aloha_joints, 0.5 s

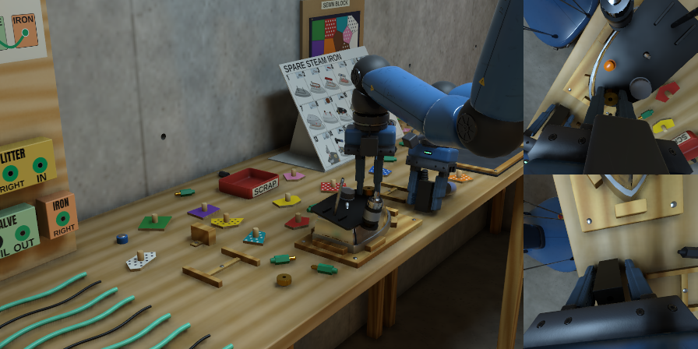R joints -13 9 78 14 -86 91, 469 -72 23, -4 23 -97, 98 18 1, 46. L joints -16 10 90 0 -101 145, 480 98 95, -1 0 -100, 78 62 -1, 22. Torso joints 845. Base. Camera -305 1007 536, 73 -60 -33, -64 -77 -2
[-0.285, 0.174, 1.577, 0.004, -1.759, 2.528, 0.24, -0.226, 0.156, 1.355, 0.238, -1.498, 1.595, 0.49, 0.845, 0.000, 0.000, 0.000]

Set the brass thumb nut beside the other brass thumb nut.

[-0.288, 0.173, 1.585, -0.001, -1.764, 2.924, 0.18, -0.226, 0.156, 1.355, 0.238, -1.498, 1.595, 0.49, 0.845, 0.000, 0.000, 0.000]
